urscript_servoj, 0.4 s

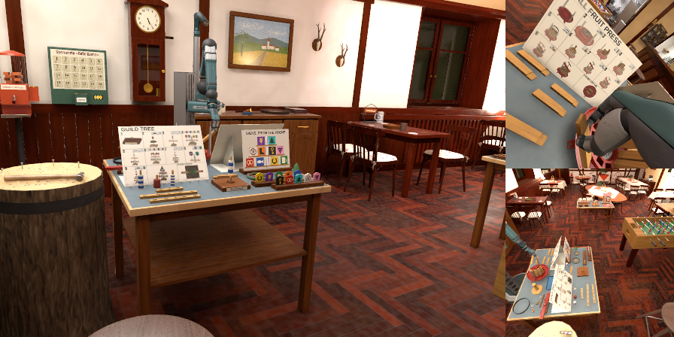R joints 68 28 130 -6 -7, 236 -405 949, -12 11 -99, 46 -87 -15, 10, tips 16 29 124, 15 64 125, 7 45 63. Torso joints 724. Base. Camera 790 -2731 1311, -12 96 -25, 99 14 5
servoj([1.1855, 0.4959, 2.2635, -0.1134, -0.1228])
rq_move(228)
set_thumb([0.016, 0.029, 0.124])
set_index([0.015, 0.064, 0.125])
set_middle([0.007, 0.045, 0.063])
set_torso([0.724])
set_base([0.000, 0.000, 0.0000])

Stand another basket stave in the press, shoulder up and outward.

servoj([1.3302, 0.5113, 2.3696, -0.4599, 0.2355])
rq_move(255)
set_thumb([0.018, 0.048, 0.119])
set_index([0.018, 0.046, 0.118])
set_base([0.000, 0.000, 0.0001])
